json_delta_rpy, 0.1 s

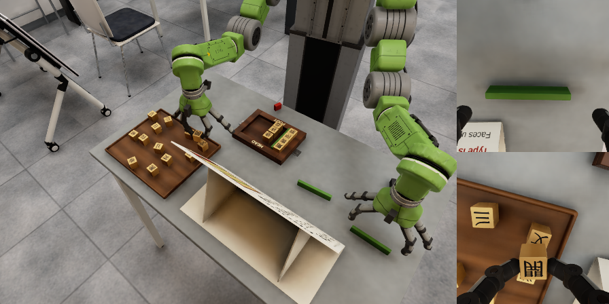R 486 -188 83, 1 -1 -100, -14 99 -1, 126, tips 18 -101 130, 18 104 128, -18 19 148, -18 -19 148. L 529 390 61, 0 0 -100, 19 98 0, 126, tips 18 99 131, 18 -103 128, -18 -67 146, -18 68 147. Base. Camera 986 284 782, -51 -38 -77, -53 85 -6

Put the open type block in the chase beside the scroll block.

{"right": {"position": {"x": -14.2, "y": 22.7, "z": -0.1}, "rotation": {"roll": -0.1, "pitch": 0.1, "yaw": -1.9}}}
